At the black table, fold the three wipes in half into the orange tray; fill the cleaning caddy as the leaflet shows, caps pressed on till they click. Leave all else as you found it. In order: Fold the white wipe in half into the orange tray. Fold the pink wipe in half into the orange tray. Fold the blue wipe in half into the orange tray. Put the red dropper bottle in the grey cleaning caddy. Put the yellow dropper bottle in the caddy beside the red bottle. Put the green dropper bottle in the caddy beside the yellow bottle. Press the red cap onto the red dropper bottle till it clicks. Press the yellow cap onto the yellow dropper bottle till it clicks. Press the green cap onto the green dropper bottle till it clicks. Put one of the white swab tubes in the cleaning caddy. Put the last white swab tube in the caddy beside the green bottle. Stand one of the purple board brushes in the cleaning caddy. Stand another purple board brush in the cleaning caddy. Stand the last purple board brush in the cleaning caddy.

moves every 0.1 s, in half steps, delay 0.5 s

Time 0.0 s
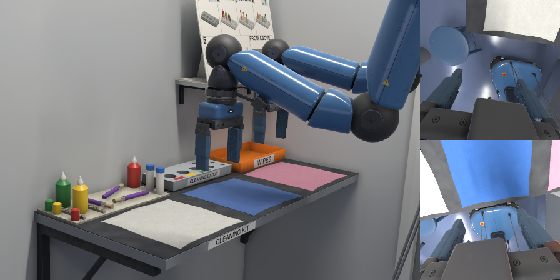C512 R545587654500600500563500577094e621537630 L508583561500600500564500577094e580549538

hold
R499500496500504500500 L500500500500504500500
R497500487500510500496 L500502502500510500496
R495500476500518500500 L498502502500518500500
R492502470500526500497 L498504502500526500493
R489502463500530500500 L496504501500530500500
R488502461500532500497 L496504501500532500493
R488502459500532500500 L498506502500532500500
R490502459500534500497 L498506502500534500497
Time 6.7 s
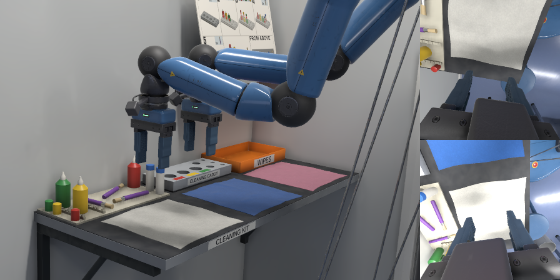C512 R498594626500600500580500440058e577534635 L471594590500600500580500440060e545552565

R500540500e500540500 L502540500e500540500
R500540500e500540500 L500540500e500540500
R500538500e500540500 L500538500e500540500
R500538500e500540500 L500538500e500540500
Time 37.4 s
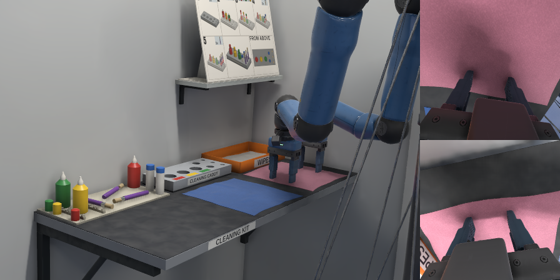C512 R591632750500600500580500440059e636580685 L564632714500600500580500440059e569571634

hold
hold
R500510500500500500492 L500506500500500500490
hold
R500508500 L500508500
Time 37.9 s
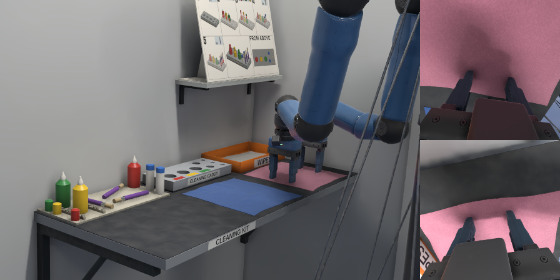C512 R591632750500600500580500440058e636580685 L564632714500600500580500440058e569571634

hold
hold
L498506500
R500508500500500500490 L500506500498500500492
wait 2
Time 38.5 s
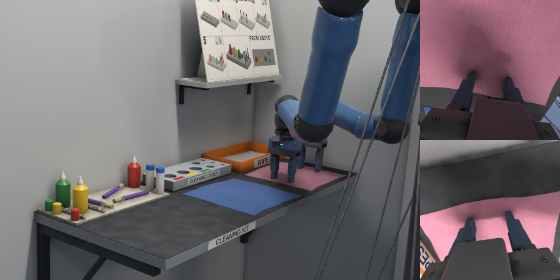C512 R591632750500600500580500440051e636580685 L564632714500600500580500440049e569571634

L500508500
R500508500498500500490 L500508500500500500490
L500506500
hold
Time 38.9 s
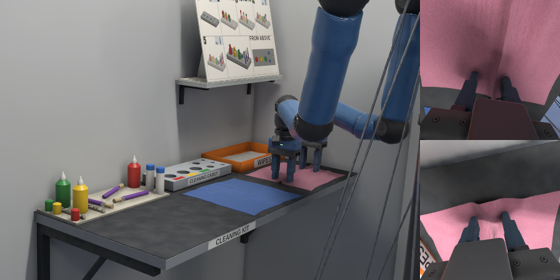C512 R591632750500600500580500440042e636580685 L564632714500600500580500440042e569571635

R500510500
R500502502 L500500502
hold
hold
hold
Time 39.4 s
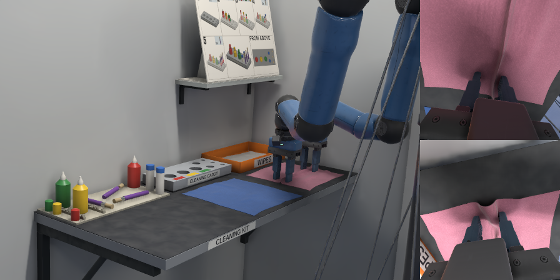C512 R591632750500600500580500440033e636580685 L564632714500600500580500440033e570571635

hold
R500502500500500500490 L500502500500500500490
R500502500500500500490 L500502500500500500490
R500502500500500500490 L500500500500500500490
L500502500500500500490
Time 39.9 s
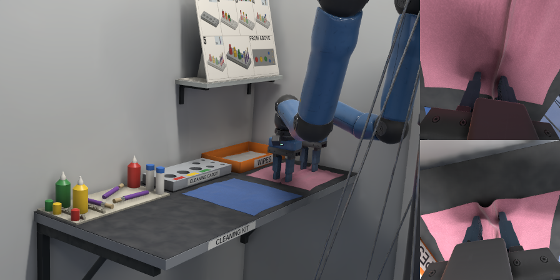C512 R590632750500600500580500440032e636580685 L564632714500600500580500440032e569571635

L500502500500500500490
R500502500500500500490 L500500500500500500490
R500502500500500500490 L500502500500500500494
R500502500500500500490 L500502500500500500494
L500500500500500500494
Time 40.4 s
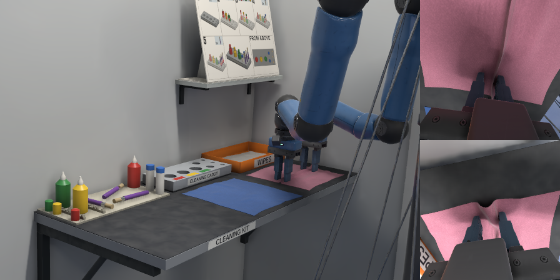C512 R590632750500600500580500440022e636580685 L564632714500600500580500440022e570571635

R500502500500500500494
R500502500500500500494
R500502500500500500494
hold
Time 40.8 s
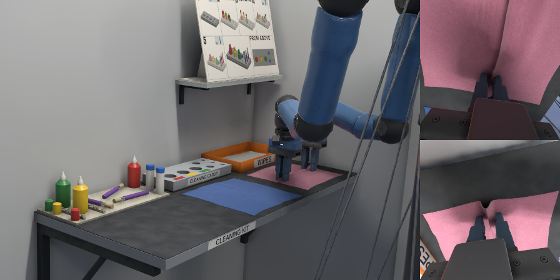C512 R590632750500600500580500440013e636580685 L564632714500600500580500440013e570571635

L500502502500500500495
hold
hold
hold
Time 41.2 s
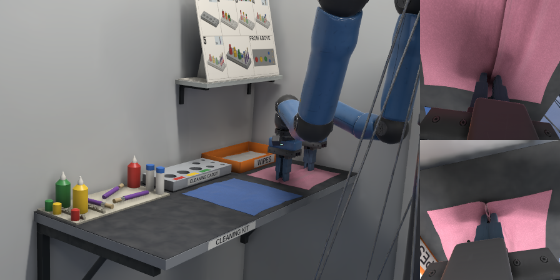C512 R590632750500600500580500440004e636580685 L564632714500600500580500440003e570571635

hold
hold
hold
hold
hold
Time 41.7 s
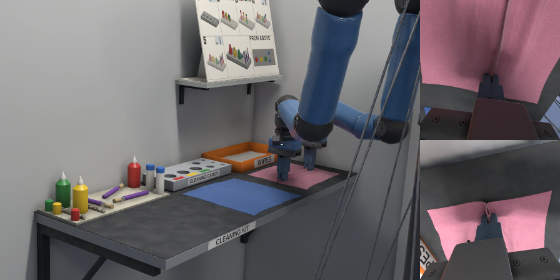C512 R590632750500600500580500440003e636580685 L564632714500600500580500440002e570571635

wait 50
R502502500500500500506
hold
hold
hold
hold
hold
R500502500498500498495
hold
R500502500500500500500
hold
hold
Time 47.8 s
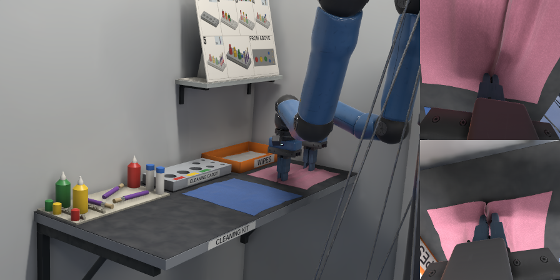C512 R590632750500600500580500440008e636580685 L564632714500600500580500440002e570571635

hold
hold
hold
hold
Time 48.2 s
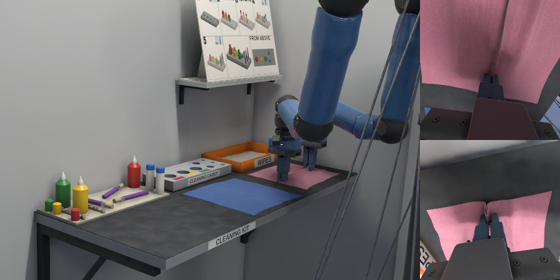C512 R590632750500600500580500440008e636580685 L564632714500600500580500440002e570571635

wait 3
R500490500 L500490500
R500478500 L500478500
R500466502 L500466500
R500456500 L500456500
R500448500500498500500 L500448500
R500446500502498502500 L498444500502500500500
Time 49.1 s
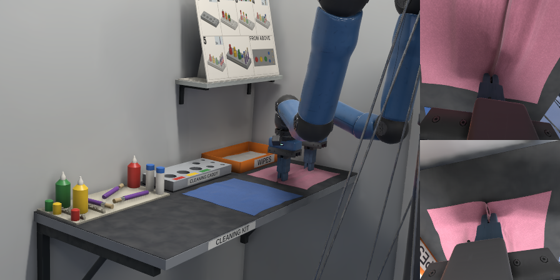C512 R590631750500600500580500440003e636580685 L564631714500600500580500440002e570571635

R497444504506500509500 L495444503507500508500
R493444505511502515500 L493446505511500517500
R491444506514502519500 L491446506514502521500
R490446508516500522500 L488446510516502522500
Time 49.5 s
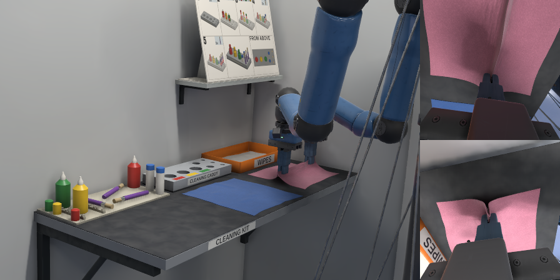C512 R590623750500600500580500440003e635580686 L564623714500600500580500440002e569571635

R487450514518500522500 L485448513517500524500
R480456516519502525500 L478454518519500526500
R477466524519502526500 L474462525519500526500
R473474531521500527500 L471468531521500527500
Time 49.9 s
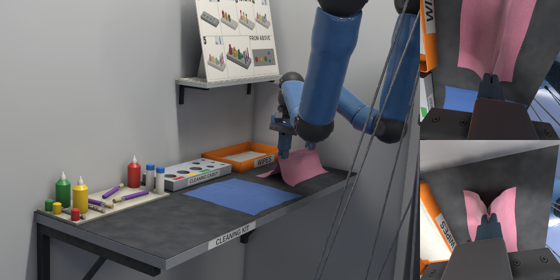C512 R589611751492599506579510440003e636580685 L562611715492599507580511441002e571572633

R467476538521500527500 L467472538521500527500
R464480544521500527500 L464476544521500527500
R461482547521500527500 L461478547519500526500
R459486547519500526500 L461482547519500526500
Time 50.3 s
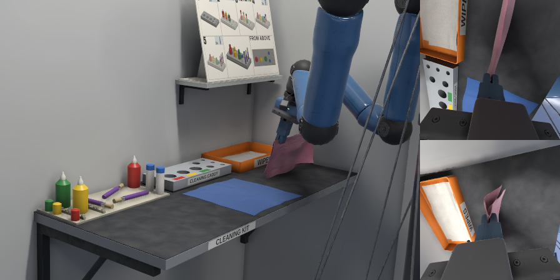C512 R586600754474595520575533443003e639580681 L558600719474594520575533443002e573572632

R458490544519500525500 L460486545519500525500
R458492542520500523500 L457492540518502522500
R457498538514500519500 L455498538514500519500
R456504536509500514500 L456502536511500515500
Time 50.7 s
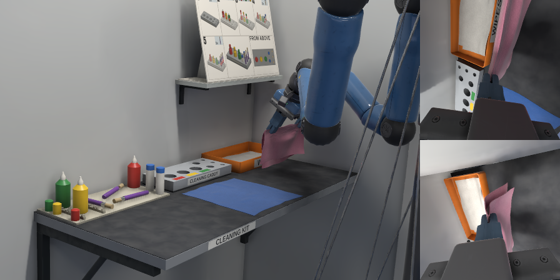C512 R578595763456583534566556450003e639580680 L551594727456583534566556450002e574572633

R456510536510500512500 L457506538510500512500
R458514536510500510500 L457510538508500510500
R458514536508500510500 L458510534508500510500
R458514534508500510500 L458510534508500510500
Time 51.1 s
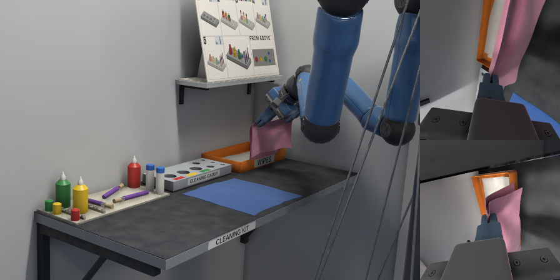C512 R569593773442569544555573459003e639580682 L542591737442569544554573458002e573571635

R458514532507500508500 L456512534507500508500
R458514532505500505500 L457514532505500505500
R458514534 L458514532504500503500
R458516532502500502500 L458516532
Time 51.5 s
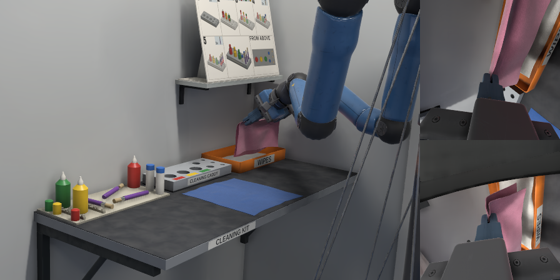C512 R559595781436560549548580464003e636580687 L532593746436560548547580464002e571569639

R463516529 L461516529
R468514526 L466516526502500500500
R473510521 L473512521
R481508514 L481508514
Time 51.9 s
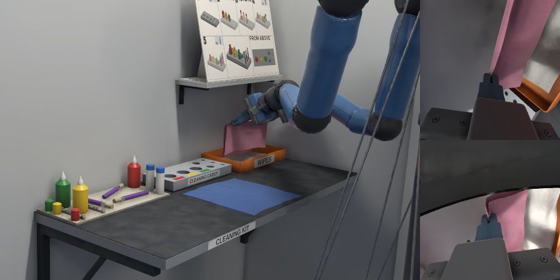C512 R550599789433554551544584467003e631579693 L523595753433554551543584467002e568565645

R491504506 L491504506
hold
R500498498500500502500
L500498498
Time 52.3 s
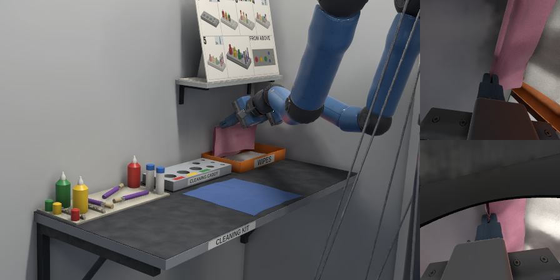C512 R542602795433554551543584468003e626576700 L514599760433553551543585468002e564560651

hold
hold
hold
hold
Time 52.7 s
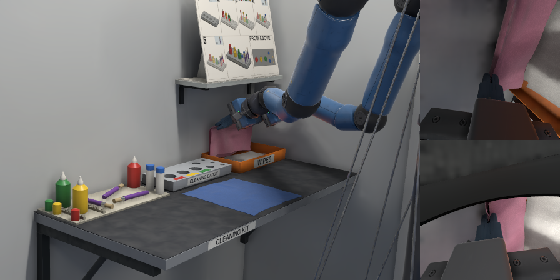C512 R540603797433553551543585468003e625576701 L512600761433553552543585468002e564559653

L498500498500500502500
hold
L500500500
hold
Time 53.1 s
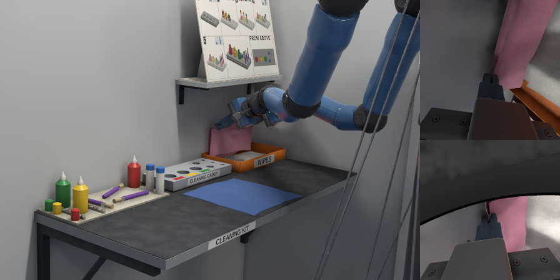C512 R540603797432553551542585468003e625576701 L512600761433553552543585468002e564559652

hold
hold
hold
hold
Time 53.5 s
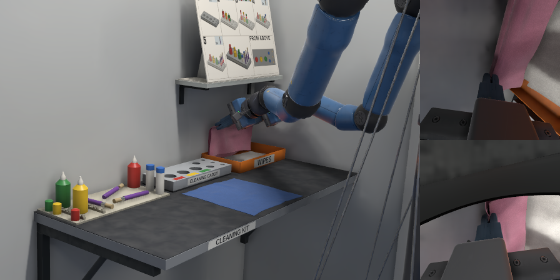C512 R540603797432553551542585468003e625576701 L512600761432553551542585468002e564559652

hold
hold
hold
hold
hold
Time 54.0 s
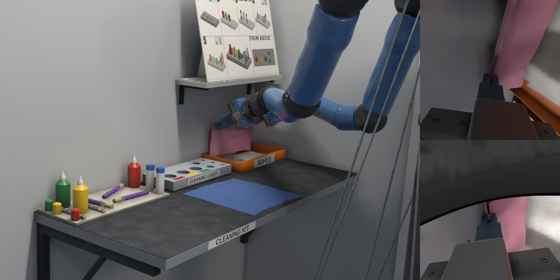C512 R540603797432553551542585468003e625576701 L512600761432553551542585468002e564559653

R502500500 L500500498
R504506499500500498500 L503504496500500498500
R507512497 L507510497498500498500
R509516494499500496500 L511516494496500497500
R512520492497500495500 L514520493497500495500
R512522490495500493500 L515524489495500493500
R515524489492500490500 L517526487492500490500
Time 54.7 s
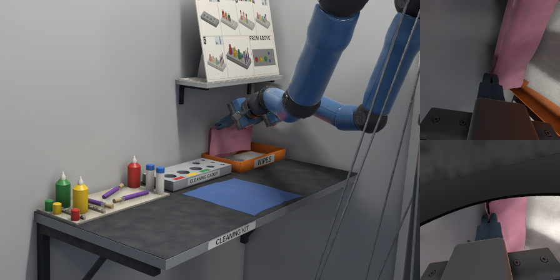C512 R540603797433553551542585468003e625576701 L512600761433553551542585468002e564559652

R517524489492502488500 L519524488492500488500
R517522487492502488500 L519524488492500488500
R515522487492500490500 L517526485492500490500
R515522487490500490500 L517524485490500490500
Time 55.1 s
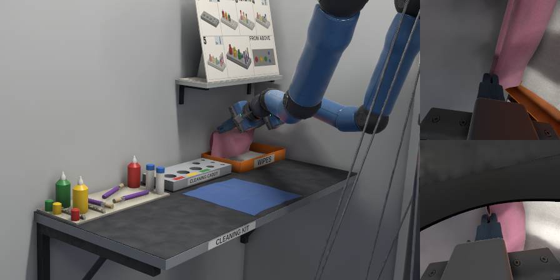C512 R542607795434556550545583466003e626577700 L515604760434556550545583466002e564560652

R517522487490500488500 L519524486490500488500
R517522487491500486500 L519524486491500486500
R517522487489500485500 L517524485489500485500
R515520489489500485500 L517522485489500485500
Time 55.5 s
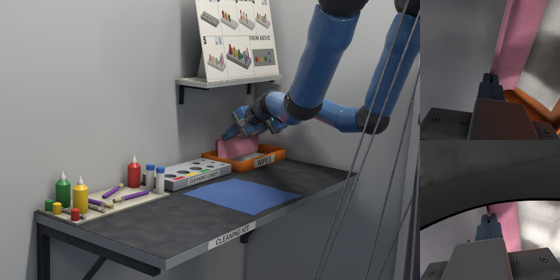C512 R545612793440565547551576461003e626577699 L519610757440565546552576461002e565560651

R515518489489500485500 L517522487489500485500
R515516489489500485500 L517520487489500485500
R517516489489500485500 L517518487489500485500
R517516487489500485500 L517520485489500485500
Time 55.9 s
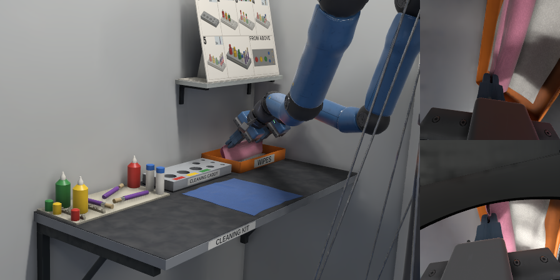C512 R549618790446573542558568456003e626577700 L523616754446573541559568456002e565560651

R517514487489500485500 L517518485489500485500
R515512487489500485500 L517516487489500485500
R515510489490500488500 L515514487490500488500
R514510491492500488500 L515510489492500488500
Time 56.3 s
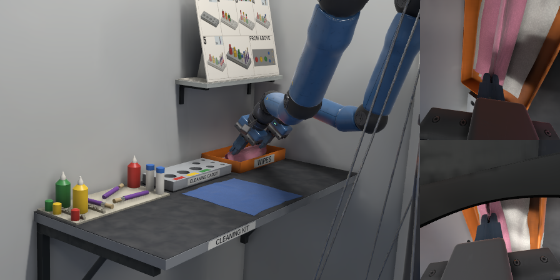C512 R552622787455582535565557450003e624576701 L527621751455582535565557450002e564559652

R512508492492500490500 L512508490492500488500
R508506493493500492500 L508506493493500492500
hold
hold
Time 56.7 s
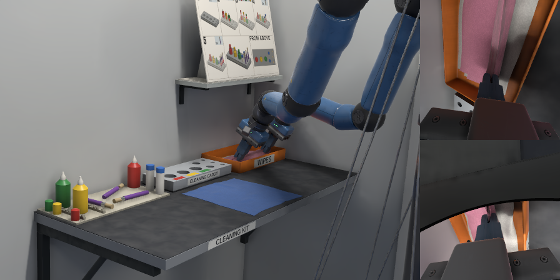C512 R556625785464589528571545446003e623575703 L531625748464589527571545446002e563558654

hold
hold
R502498498500500498500 L502498498500500498500
R502496498498500498500 L502498498498500498500
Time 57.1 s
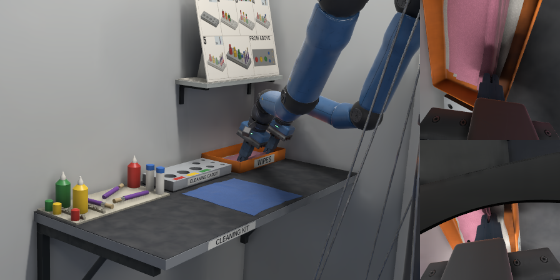C512 R558627783470593523574538444003e622575704 L533627746470593523574538444002e563557655

R503496496496500497500 L503498496496500497500
R505496495496500497500 L505496495496500497500
R508494493497500495500 L507494495496500497500
R508494493 L507496495497500495500
R505496495498500498500 L505496495
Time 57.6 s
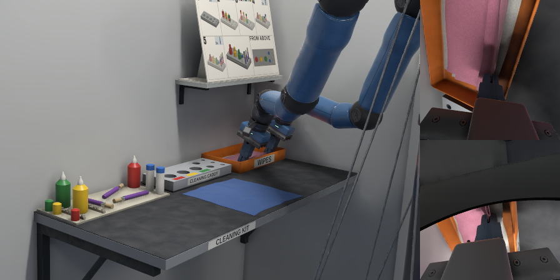C512 R558626783471593523574537444003e622574704 L533626746471593523574537444002e563557655

R503498496 L503498496498500498500
hold
L500498500
hold
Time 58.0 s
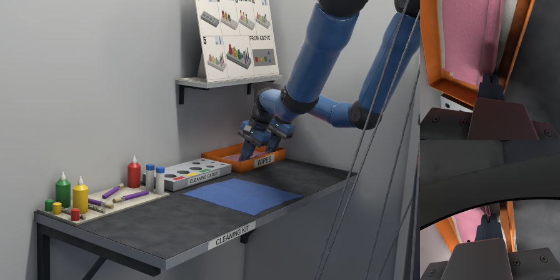C512 R560625782473594521575534443003e622574704 L535626745474594520575533443002e563557655

hold
hold
R500500500498500500510 L500500500502500500511
L498500502
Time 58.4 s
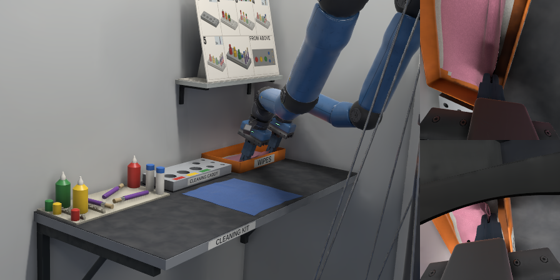C512 R560625781474594520575533443003e622574704 L535625744475595520575532443002e563557655

L498500502500500502500
hold
hold
hold
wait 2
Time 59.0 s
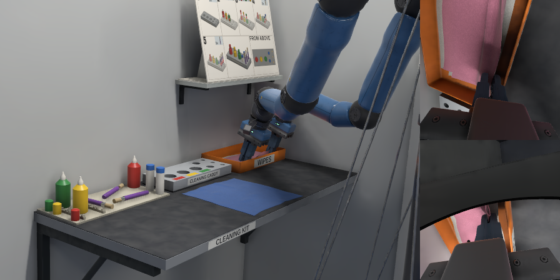C512 R560625781474595519575532443003e622574705 L535625745474594520575533443013e563557655

R502488498502500502500 L502488498502500500500
R507476495504500503503 L505478495502500502503
R509474494504500503500 L508476493502500502500
R510476492502500502506 L508476491502500502506
R510478490 L510476490
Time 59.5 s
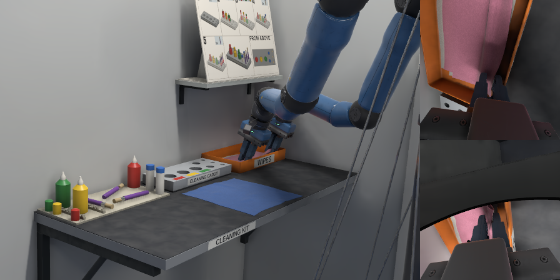C512 R560625781474595519575532442013e622574705 L535625745474594520575533443013e563557655

R512478490500500500503 L513480488
R515480489 L512480490500500498500
R515482487 L513482488498500498505
R515484485498500498500 L515484487
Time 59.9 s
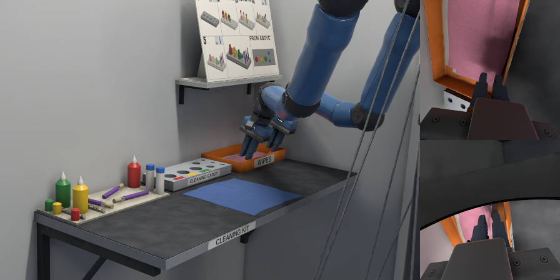C512 R562620780472594521574535443019e624575703 L536620744472594521574535443019e564559652

R515486485 L515486487
L510492490
R503498496500500500503 L503498496
hold
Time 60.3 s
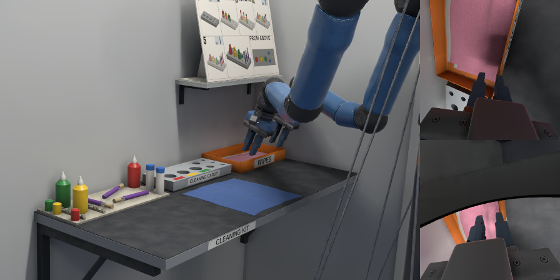C512 R565616778472594521574535443022e626576700 L539616741473594521575534443024e565562649

hold
hold
hold
R504500482498500498500 L502500482498500498503
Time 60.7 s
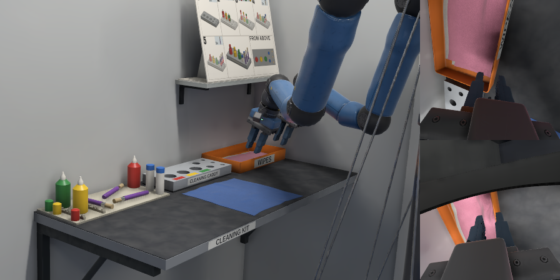C512 R567614775473594521575534443022e627577699 L541614739473594521575534443024e566563647

R506500462497500495507 L504500464497500495508
R508500442495500493500 L505500446495500493500
R509498428493500492507 L505500429493502492509
R505500417492500490500 L501500418492502490500
R502502413490500488504 L498500414492500488504
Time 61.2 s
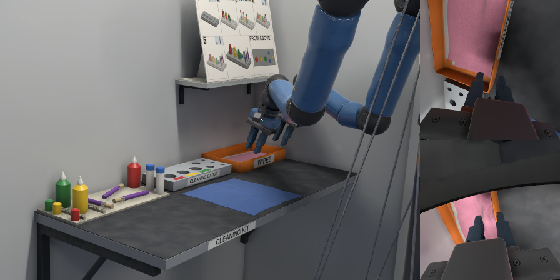C512 R567614775473594521575534443025e627577698 L541614739473594521575534443024e566564646

R494502411492500490500 L490502412492500490500
R486502411493502492503 L484504413491502492503
R479502414493502492500 L477504413491502492500
R477504415493500492503 L473506417493500492503
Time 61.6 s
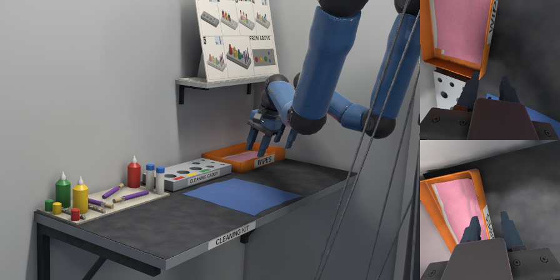C512 R569614761478596517576527442039e630579690 L542614725479596517576527441038e566570636

R473506415493500494500 L470508418495500495500
R471508416493502494503 L470508418495502495504
R470508418495502495500 L468510418493502494500
R468510418495500495504 L466512419493500494503
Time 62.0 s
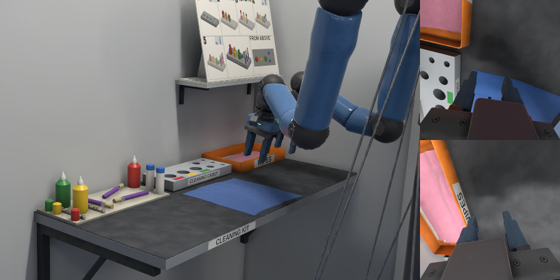C512 R567614741486598512577519440046e633580684 L539614706486598512577518439045e565576622

R466512419493500494500 L466512421495500495500
R464514419493502494503 L464514421495500493503
R464518421493502494500 L464518421493502492500
R463522425493500494500 L463522423493502494500
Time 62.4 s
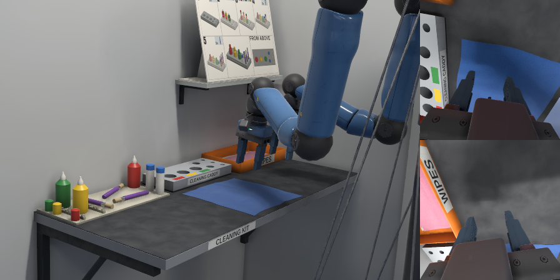C512 R561616723491599508578512438052e634580681 L532616687491599508577512438052e566579610

R467530434495500495500 L467532434495500497500
R473538445495500495500 L473540445495500497500
R478536459 L478536461496500497500
R485528472498500500500 L485528474
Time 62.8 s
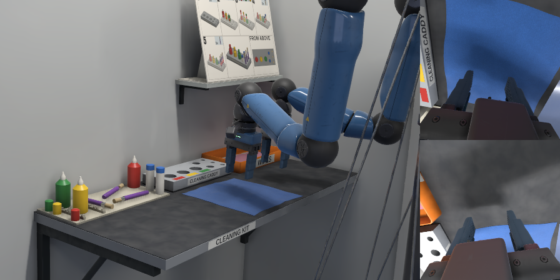C512 R553619704496600504577506437059e630580681 L524619670496600505577506437058e568580601

R491516486 L493516486498500500500
hold
L500498500
hold
